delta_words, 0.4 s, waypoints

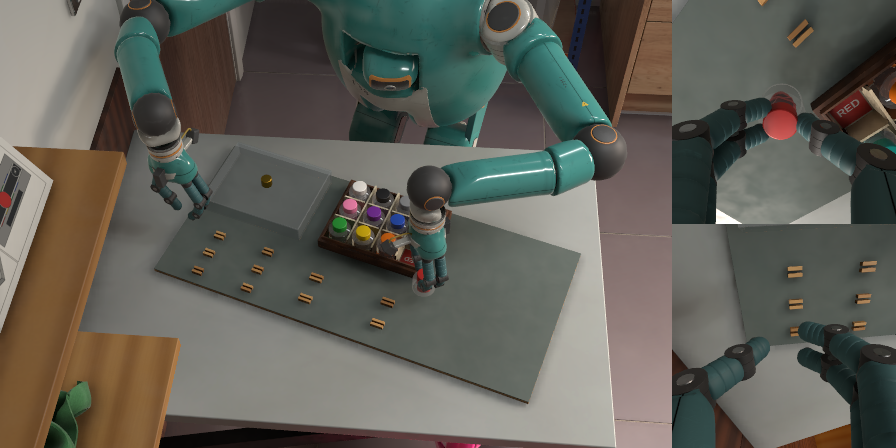R -319 1433 1155, 7 100 -3, 91 -8 -40, 21, tips 0 -20 145, 12 19 146, -12 18 146. L 110 1485 1035, 0 100 0, -37 0 93, 18, tips 0 17 145, 12 -18 146, -12 -19 146. Base. Camera 1577, -2 79 61, 100 3 0

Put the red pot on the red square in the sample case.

R right 0 open 1t500499500i500500500m500501500 L left 12 up 33 away 59 tipaway 0 close 15t500490496i500508497m500507498 B500500500
